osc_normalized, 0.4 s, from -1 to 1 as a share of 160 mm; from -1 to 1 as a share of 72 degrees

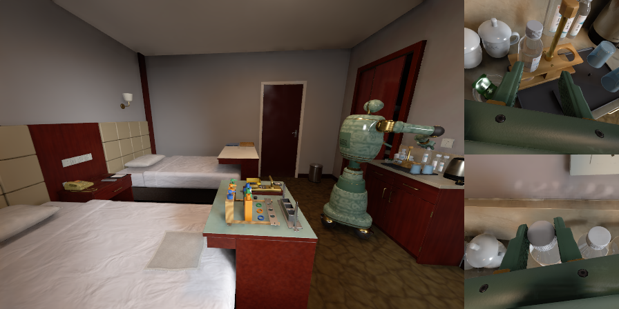R 661 -84 1024, 79 21 -57, 25 -97 0, 32. L 429 94 1016, 75 -47 -47, -53 -84 0, 46. Base. Camera -1314 -1736 1342, -4 97 -23, 100 4 -1

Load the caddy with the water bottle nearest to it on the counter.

[-0.385, -0.019, 0.141, 0.048, 0.016, 0.076, 0.52, 0.000, 0.000, 0.000, 0.000, 0.000, 0.000, 0.17, 0.000, 0.000, 0.000]
